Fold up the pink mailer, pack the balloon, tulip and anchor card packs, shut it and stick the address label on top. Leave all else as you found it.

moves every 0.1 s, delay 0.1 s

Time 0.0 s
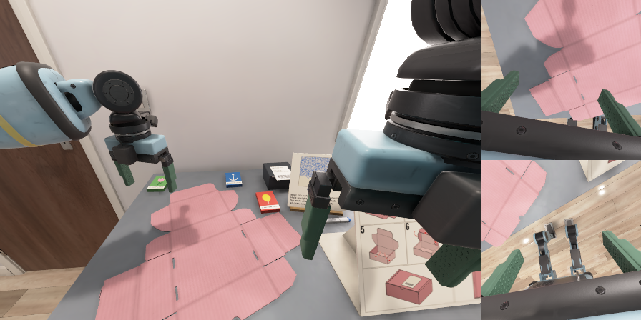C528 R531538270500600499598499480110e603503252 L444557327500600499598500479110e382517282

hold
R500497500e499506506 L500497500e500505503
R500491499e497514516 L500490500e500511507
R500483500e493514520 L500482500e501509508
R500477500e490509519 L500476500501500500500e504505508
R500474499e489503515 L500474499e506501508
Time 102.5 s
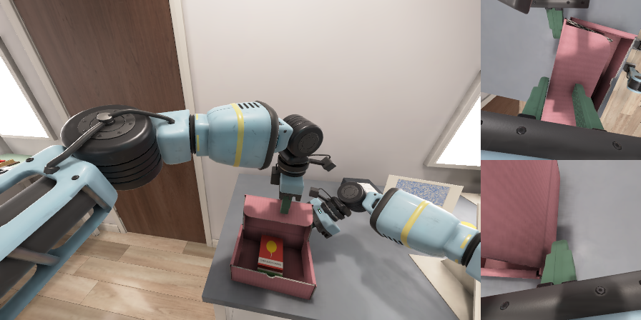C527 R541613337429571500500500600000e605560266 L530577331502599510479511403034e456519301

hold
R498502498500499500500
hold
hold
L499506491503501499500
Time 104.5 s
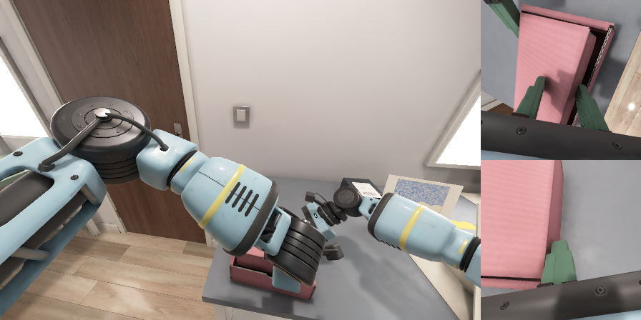C527 R539615336429571500500500600000e605560266 L525604308509590542480543412054e453518301

R500500500 L497501488482500503500
L497503487487500502500
L498508490493500502500
L499514493e504506501
L500518496e505507501
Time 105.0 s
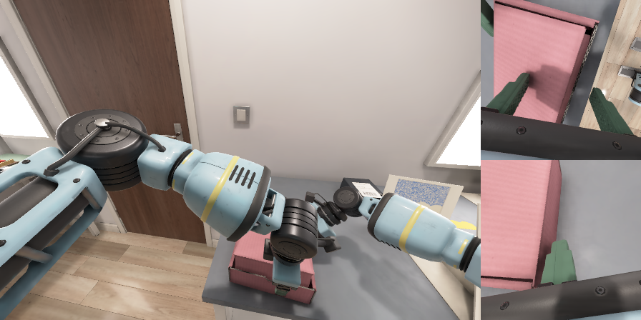C528 R539615336429571500500500600000e605560266 L524605303504598521479521405084e451522303

L500517498e505507501
L500511499e503506501
hold
hold
hold
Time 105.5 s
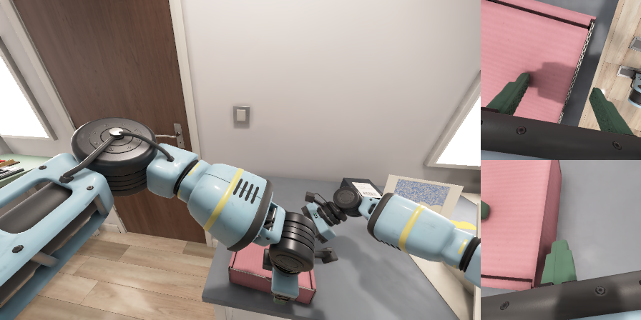C528 R539615336429571500500500600000e605560266 L523611302504598521479521405084e452524303

R507481506e501488501 L500483500
R515462511e502478501 L500466500499499500500
R519453511501502498500e506474499 L498461501498493499500
R522459509503504496500e510475495 L494468502496487497500
R531472511507508491500 L490478505494481496500
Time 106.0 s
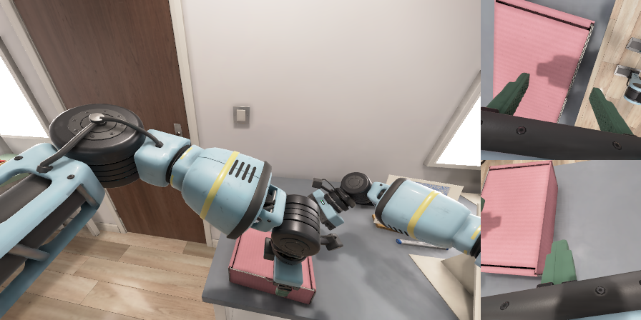C527 R545599340431572502502499600000e608550265 L523598303504598519486519403084e447517302

R539486514510512485530 L486486506493477496500
R543494515511515483500 L484492507493476496500
R543494516511515483500e515476484 L484492507493476496500
R544495516512515482500 L483493507493475496500e479498500
R544496516512515482500 L483493507493475496500e479497499
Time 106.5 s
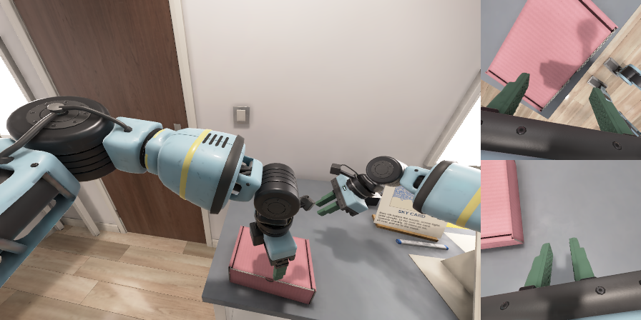C528 R570592349462586535524473593030e617537257 L514591306507600507534505406084e436516303

R543496516511514482500 L483493507493476496500e477498499
R543497516511514482500 L483494507493476496500e476500499
R543496516512515483500 L483494507494476496500e476500498
R543496515511515483500 L483494507493476496500e476500497
R543495515511515482500 L483493507493476495500e476500496
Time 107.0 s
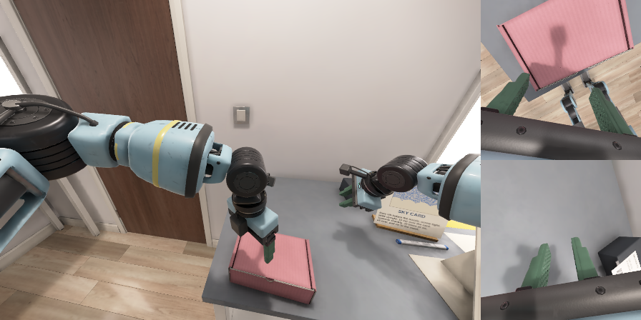C528 R594591357503582558535445576030e618529254 L505587310513599499573489432084e423516302

R543495516512515482500 L483493507493476496460e476499495
R544496516511514483500 L482494507493476496460
R544498516510512485500e497513508 L482493508494477496460
R543509515506508491500e499522506 L475490510495481497460
R538518512 L471488512496487498460
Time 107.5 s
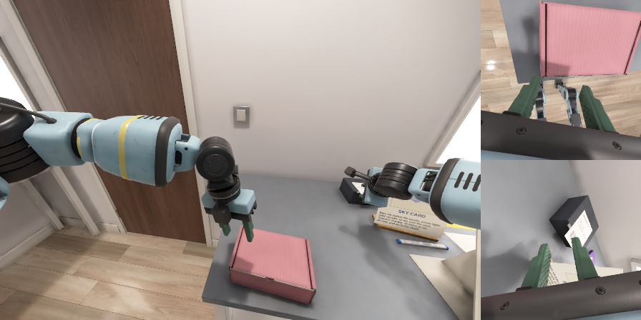C528 R615589365536565567532424557030e615533258 L496583314521598495592478467040e408515298

R523514507 L480492508498494499468
hold
L500500500500500500500
hold
R500502500501500499500
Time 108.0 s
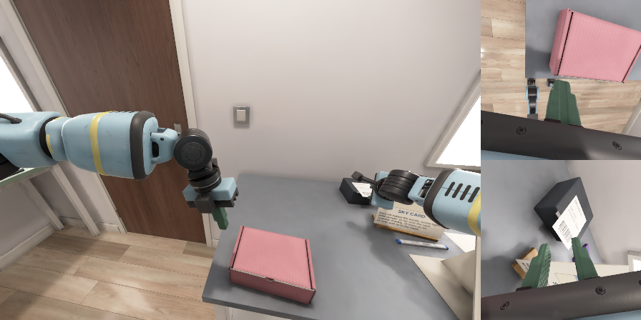C527 R623594368538564567532423556030e615537259 L489581317524597494594476476000e403516297

R502506501508500495500e502505500
R503512502514499491500e504512498
R503514502518499490500
R503513503520499490500
R503514503520499489500
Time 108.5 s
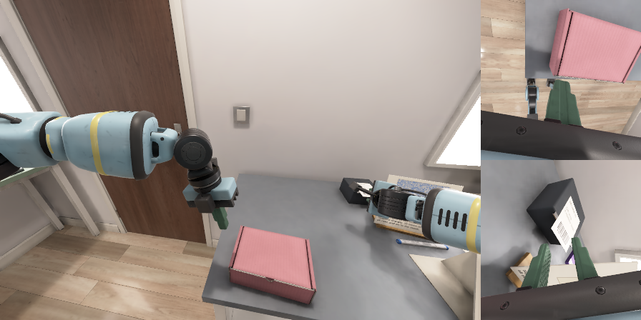C528 R625599369545543578521410537030e617545257 L489581317524597494594476476000e403516296

R503515503522499487500
R503515503522499487500e489539505
R501510502514498492500
R499502501506499497500
hold
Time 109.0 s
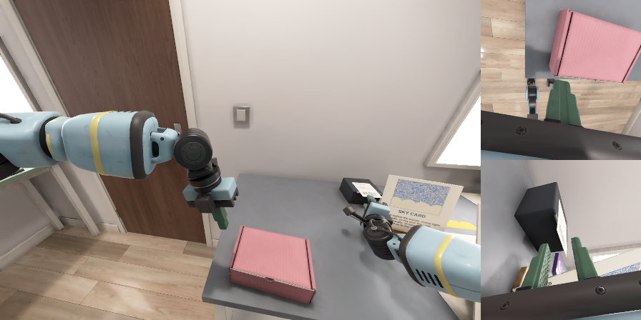C528 R626606370548507588504400507030e614560258 L489581317523597494594476476000e403516296

hold
R507502510
R513504520
R514504523
R512503521499500500500
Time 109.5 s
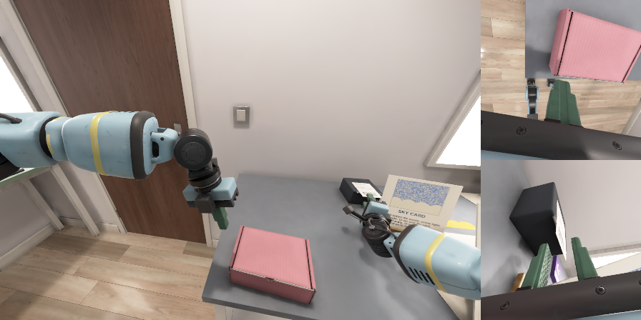C528 R630606377548506588503400506030e608564262 L489581317523597494594476476000e403516296

R508502512
R503501504
hold
R500500500500500500470
hold
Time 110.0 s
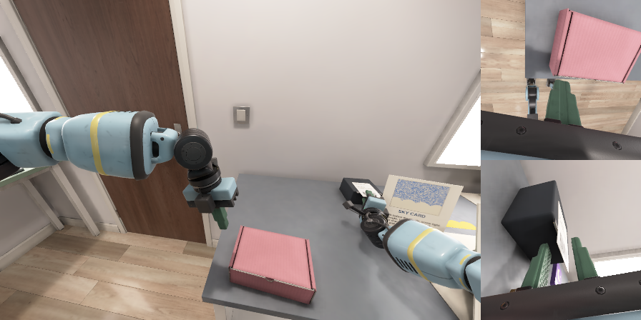C528 R632607381548507588503400506030e605566265 L489581317523597494594476476000e403516297

hold
hold
hold
hold
R500494500498500500500 L489500514500493500500
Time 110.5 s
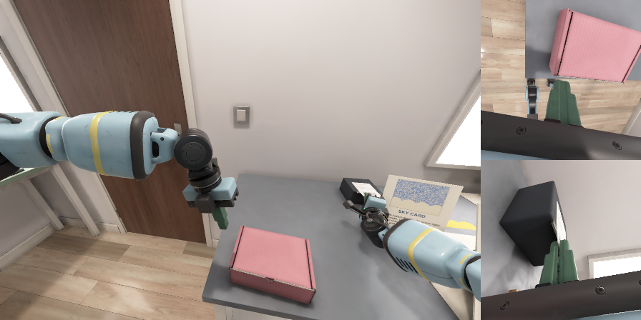C527 R632606381548507588503400506000e605566265 L489581317524597494594476476000e403516297

R500486502497500501500 L478500528500486500500
R501479507495500501500 L473500532500481500500e486502494
R501478512492500501500 L474500531500479500500e489499494
R500476516491500501500 L475500533500482500500e490501495
R500476517491500501500 L476500532500486500500e494503498
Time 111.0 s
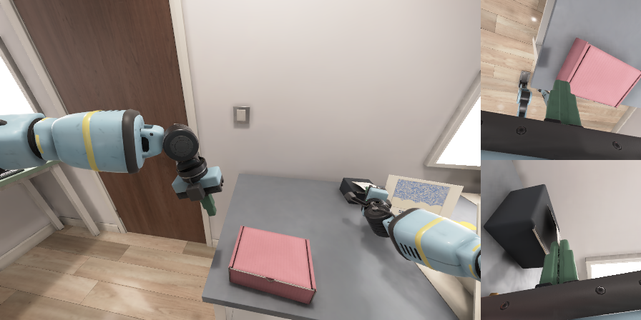C527 R632598384547516587505401516000e605557267 L477581332524597501597476505000e396517294

R501474517491500501500 L484501520500492500500
R499471515492501501500 L495499506501497500500
R485474504495501501500
R470478492498500501500
R459485485500499501500
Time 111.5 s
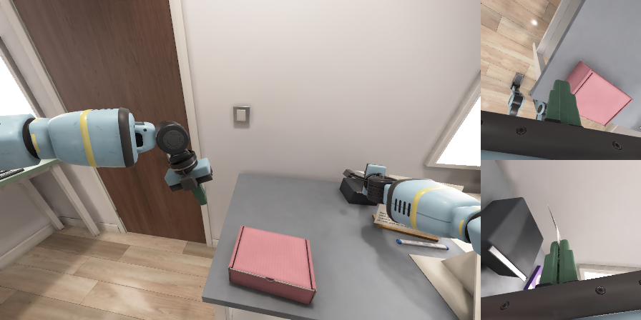C528 R628584390547528584506404528000e603545269 L472581338524597504596476515000e395518293

R450491482500497500500 L500500500
R444496480500495500500
R443497480501495500500
R443497480501495500500e501491498
R443497480500495501500e496490502
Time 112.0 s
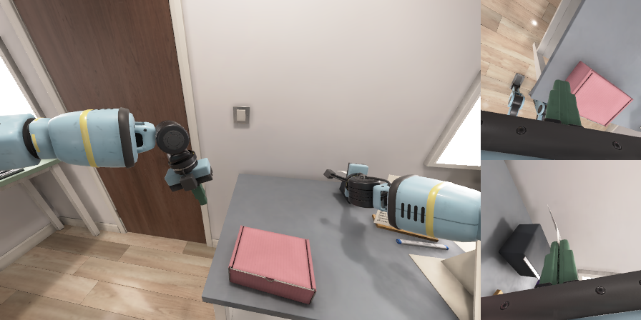C528 R599580379541528587504404529000e607538265 L472581339524597504596476515000e395518293

R442497480500495501500e493492504 L500500500
R442498480501495500500e491497506
R443498480501495500500e487498509
R444498480500495500500e484496510
R443497480500495500500e481495511
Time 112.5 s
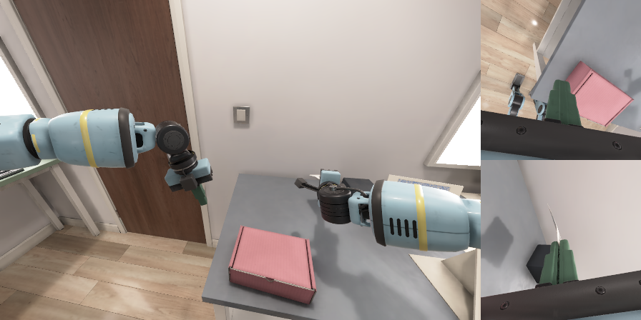C528 R568579367533528590501404529000e602535269 L472580338524597504596476515000e395518293

R443498480500495501500e479498512
R443498480500495501500e475498513
R443498480500495500500e473499513
R443498480500495500500e470500513
R444498479500495500500e469500512
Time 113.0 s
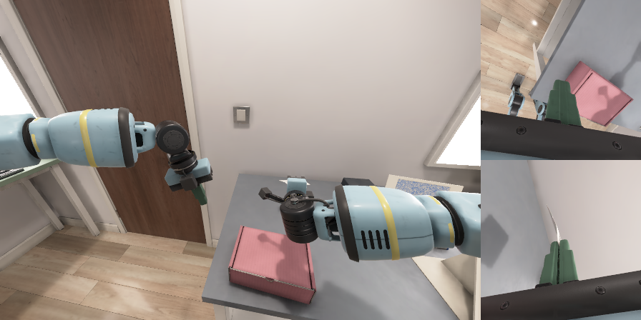C528 R537578356524528593499404529000e588534276 L472581338524597504596476515000e395518293

R444497480500496500500e463500512
R443498480e460501511
R443497480500499500500e455504510
R444499479e454504507
R459499485
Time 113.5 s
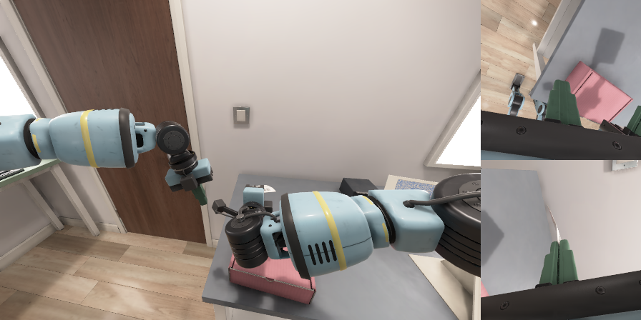C528 R506577345519528594497404529000e565536281 L472581338524597504596476515000e395518293

R482498494
hold
R502500501
hold
hold
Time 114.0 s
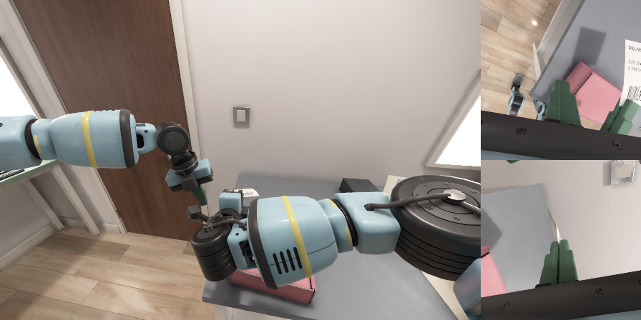C528 R498577342519528594497404529000e560537282 L472581339524597504596476515000e395518293

R500500500
L500499500
hold
hold
hold
B498502496
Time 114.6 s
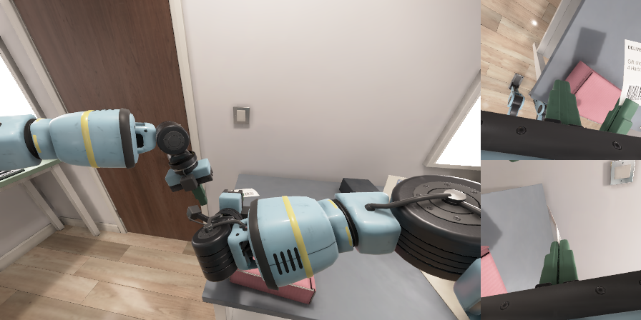C528 R498577342519528594497404529000e561537282 L472581339524597504596476515000e395518293

B492508486
B484515472
B476522458
B471528448
B467533441
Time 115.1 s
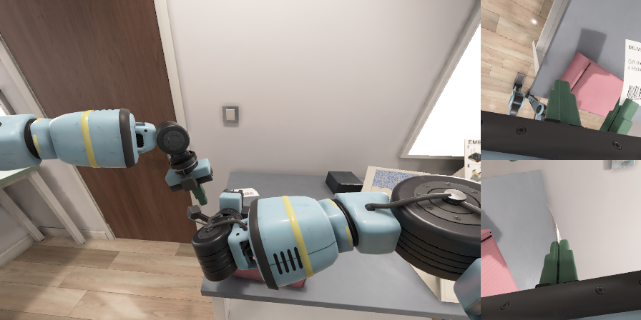C527 R498577342519528594497404529000e560537285 L472581339524597504596476515000e395518293

B465535438
B466535438
B468532442
B471528448
B477523458
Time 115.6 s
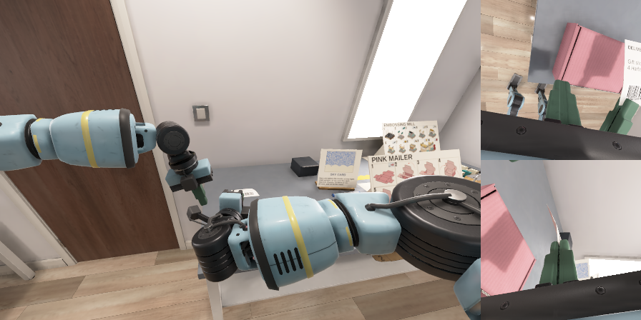C527 R498577342519528594497404529000e561537282 L472581339524597504596476515000e396518294

B484516470
B491508484
hold
hold
hold
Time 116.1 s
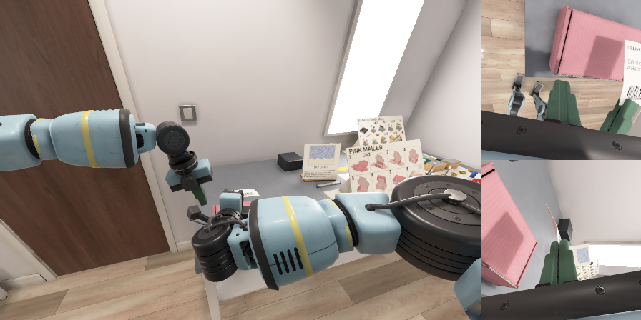C528 R498577342519528594497404529000e560537282 L472581339524597504596476515000e395518293

hold
hold
hold
hold
R499515501
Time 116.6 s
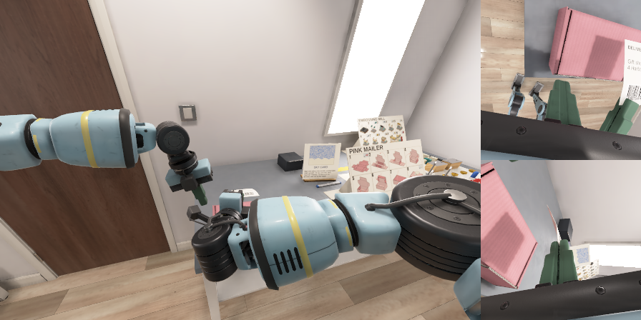C528 R498577342519528594497404529000e561537282 L472581339524597504596476515000e395518293

R498529501
R498535501500499500500
R499532501
R500520500e496509500
hold
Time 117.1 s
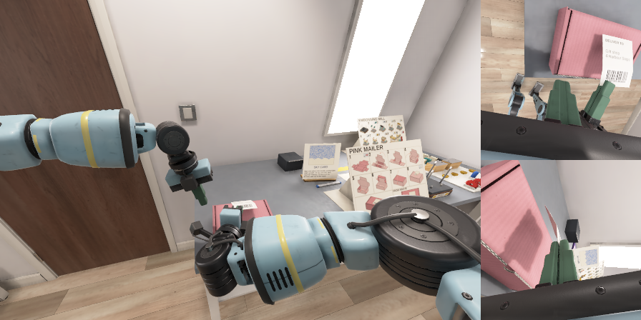C528 R498592343519528594497404529000e558546282 L472581339524597504596476515000e395518293

hold
hold
R500513502 L513507516501500504500
R499525503 L526514532501500507500
R500531502 L532518538501499508500
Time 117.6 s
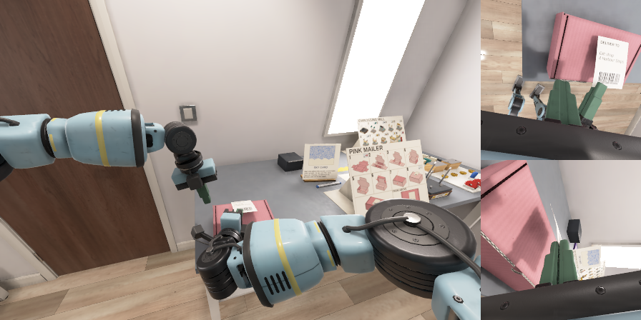C527 R498598343519528594497404529000e557550283 L478584346519598504597481514000e405519299

R501528501 L531518537502499508500e558508520
R500517499 L531521531502500509500
L533526524502500509500
R500501500 L534533516502499509500
L532535510503499508500
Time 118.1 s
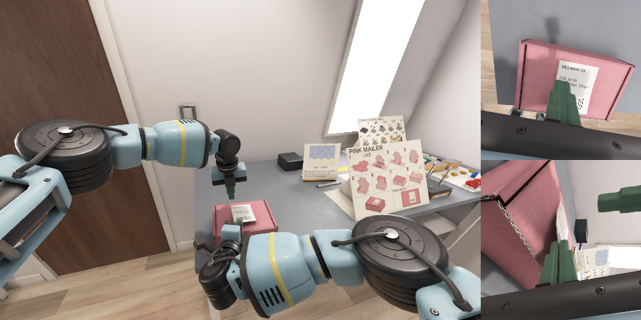C528 R498605344519528594497404529000e555555282 L497600361501600507599498516000e437528306

L520532504502500505500
L506526501
L499518500e502507501
L499512500e501502500
L501505500
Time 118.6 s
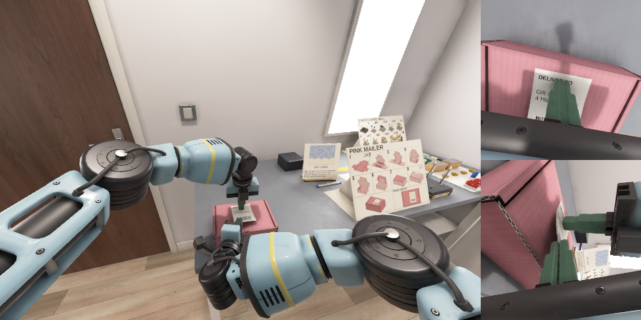C528 R498605343519528594497404529000e556555282 L500609361499600509599500515000e445534307

hold
hold
hold
hold
R500500499500501500514
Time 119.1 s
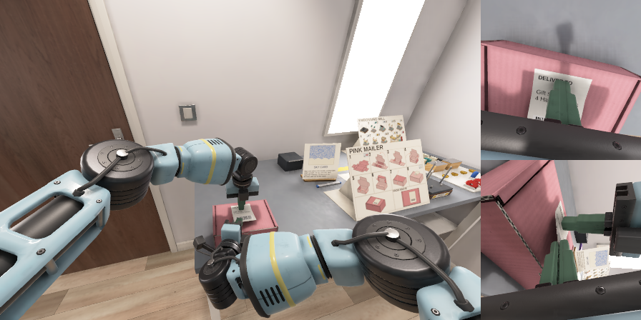C527 R498605344519528594497404529000e556555282 L500609361498600509599500515000e446534307

hold
hold
hold
R501499499
R502497489e504494500
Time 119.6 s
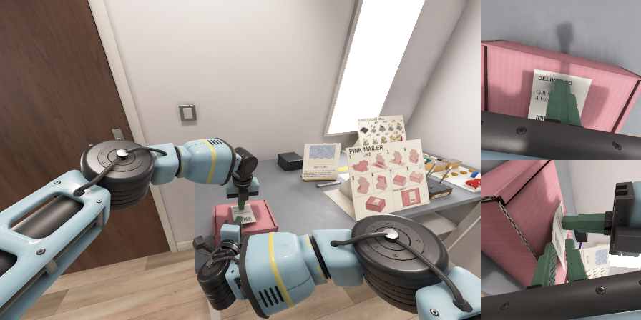C527 R498605343519528594497404529014e556555282 L500609361498600509599500515000e446534307

R505495479500498501500e509491501
R512500481499491502500
R518506489498485504486
R521509493499482505500
R519512494499481504500
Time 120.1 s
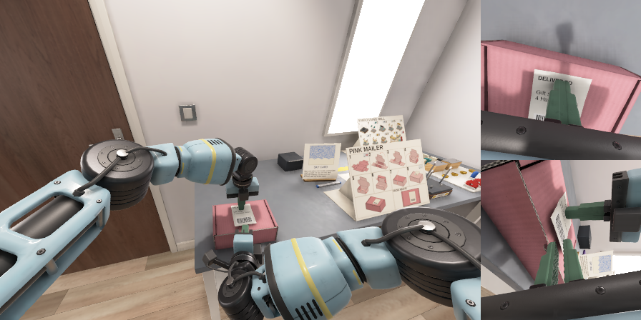C527 R505606335499530596496405530000e571550281 L500609361498600509599500515000e445534307

R513519500498486503500
R507523507499492502500e513508496 L500503499
R502516507e502505499 L502503491
R500505503500499500500 L503504482
L504504477
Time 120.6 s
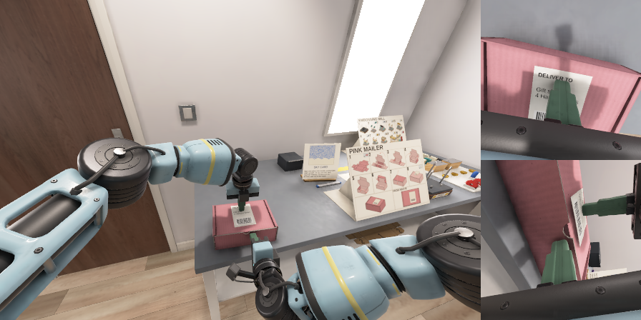C527 R509614336485531594495405530000e579552279 L501609357498600510599500516000e444533307

R500500502 L505504476
R500500502 L504504476
L504504477
L504503477
L504502478499500500540
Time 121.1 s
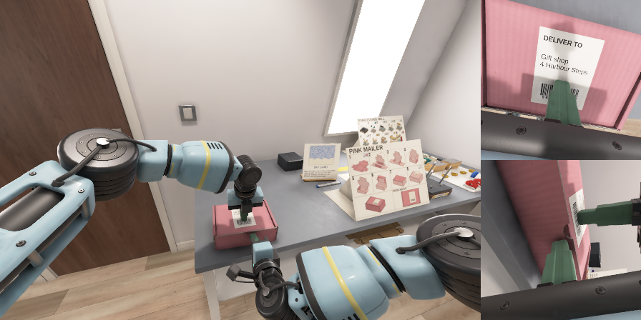C527 R509614336485531594495405530000e579552279 L503610346498600510599500515000e440528306

L502495489499500500540
L500489503499500500540e499494498
L496490523500500500526e505500500
L494497537e509511502
L493501542e514520503
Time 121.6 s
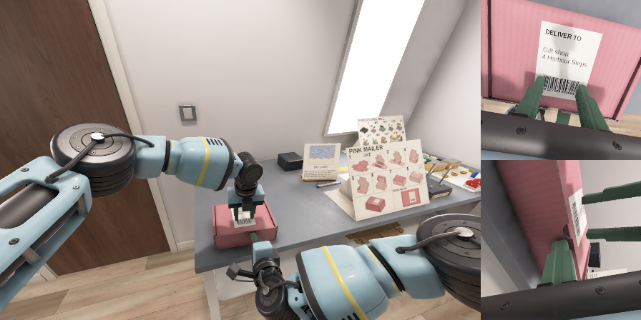C528 R509614336485531594495405530000e579552279 L501607354498600509599500515044e441528306

L493502540e516521502
L495505526e513515501
L498512507500500500500e506510501
L502507492
L503504481
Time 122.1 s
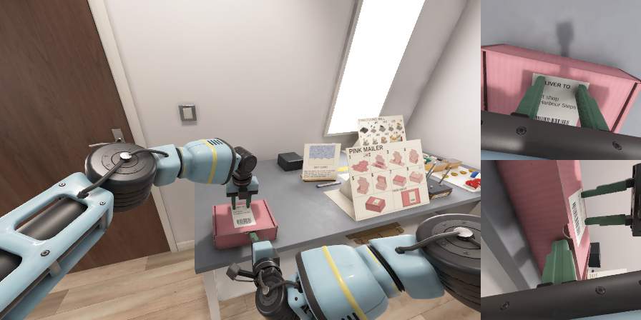C528 R509614336485531594495405530000e579552279 L500610362499600509599500515043e446535307

L504504476
L504504474
L505504473
L505504473
L505504473e496490499
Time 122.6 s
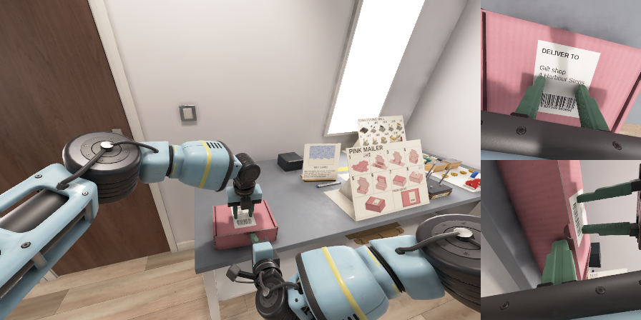C527 R509614336485531594495405530000e579552279 L502610350499600510599500516043e440530307

L504504475e498491498
L502503483e499495499
L501503492
hold
hold
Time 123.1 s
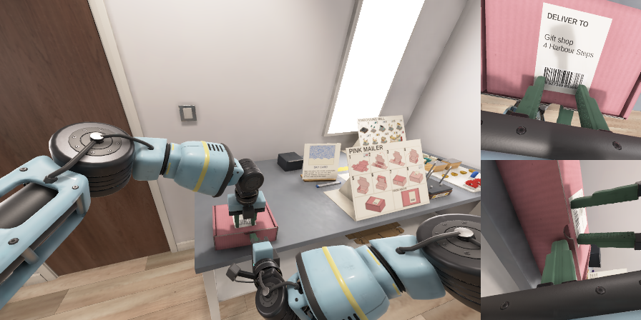C527 R509614336485531594495405530000e579552279 L503610343498600509599500516043e440527306

R510492490 L496484498499500497537
R521483480500500500540 L490467498498500494500
R529477480500500500540e535485488 L481461499499500493500
R533476487500500500540e541488483 L473467497499501493500
R535475491500500500540 L468470497499501493500
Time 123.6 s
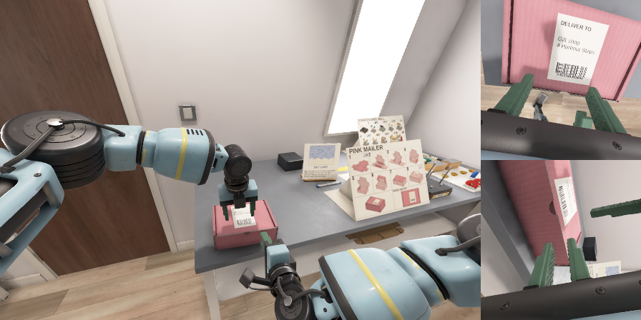C527 R520605329485531594495405531033e594546274 L495596342508599507598491515080e425520304

R532477492500500500537 L467473497498500494500e458489488
R519486495 L466473497498500494500e459491486
L466473497498500494500e459494484
L466473497498500493500e461496483
L469476497499500494500e465500484
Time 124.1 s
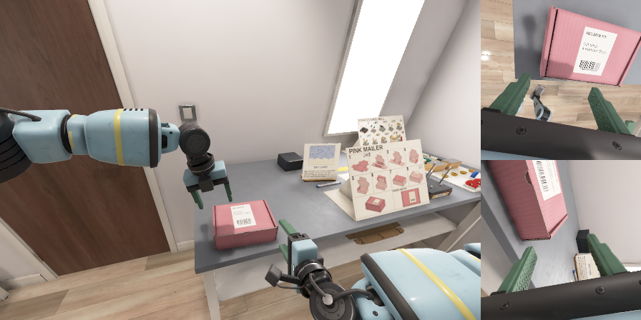C528 R529598326485531594495405531070e603541269 L477580340521598504596479515080e401516296

L481484498e479501490
R501501500 L494496499499500499500e494501497
hold
hold
hold
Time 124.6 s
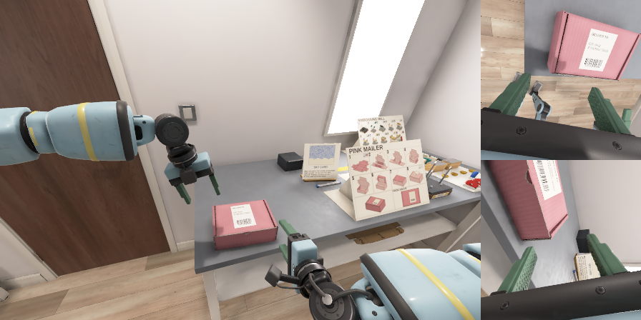C528 R529599326485531594495405531070e603541269 L472577340524597504596476516080e396516293

hold
hold
hold
hold
hold
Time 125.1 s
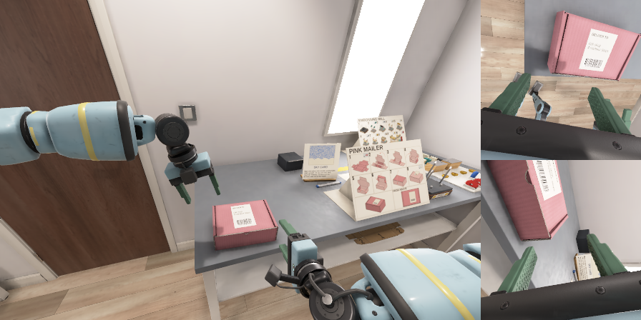C528 R529599326485531594495405531070e603541269 L472577340524597504596476516080e396516293

hold
hold
hold
hold
hold
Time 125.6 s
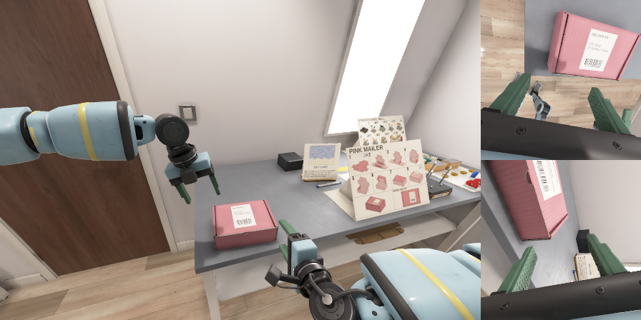C528 R529599326485531594495405531070e603541269 L472577340524597504596476516080e396516293

done
